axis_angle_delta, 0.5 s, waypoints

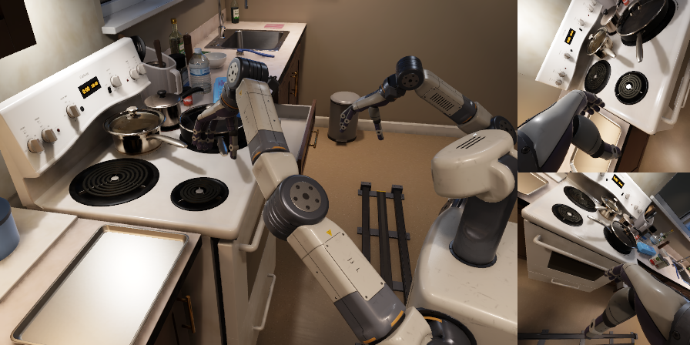R 400 -432 1100, 0 0 -100, 100 0 0, 96, tips 15 -12 123, 21 106 124, 4 106 125, -13 107 122, -28 104 102. L 645 -45 1167, -4 20 -98, -96 25 9, 81, tips 15 2 125, 21 -96 126, 4 -93 125, -12 -93 122, -27 -94 107. Base. Camera 100 686 1667, 43 -73 -53, -87 -50 -2

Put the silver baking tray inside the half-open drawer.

right position: 0.0 0.0 0.0
left position: 2.2 9.0 -3.5; rotation: 0.50 0.20 -0.84 42.8; gripper: 7.0; thumb: 0.0 -0.3 0.0; index: 0.0 0.3 0.0; middle: 0.0 0.1 0.0; ring: 0.0 0.0 0.0; little: 0.0 0.1 0.0
